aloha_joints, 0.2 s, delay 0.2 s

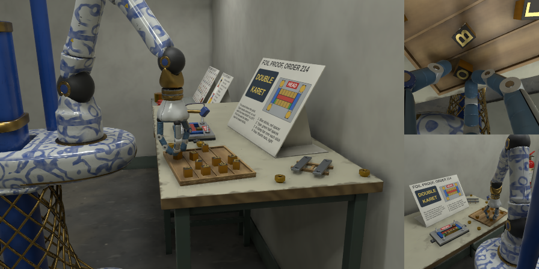R joints 30 14 -2 129 1 38 104, 347 -179 39, -1 1 -100, -73 -68 0, 21, tips 0 -38 146, 7 4 147, -8 4 147. Torso joints 507. Base. Camera 291 -1189 359, 13 96 -26, 99 -14 -2
[0.530, 0.242, -0.033, 2.248, 0.018, 0.664, 1.816, 0.14, 0.000, -0.038, 0.146, 0.007, 0.004, 0.147, -0.008, 0.004, 0.147, 0.507, 0.000, 0.000, 0.000]

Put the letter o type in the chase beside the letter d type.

[0.531, 0.250, -0.034, 2.252, 0.020, 0.651, 1.813, 0.13, 0.000, -0.033, 0.146, 0.007, 0.004, 0.146, -0.006, 0.003, 0.146, 0.507, 0.000, 0.000, 0.000]
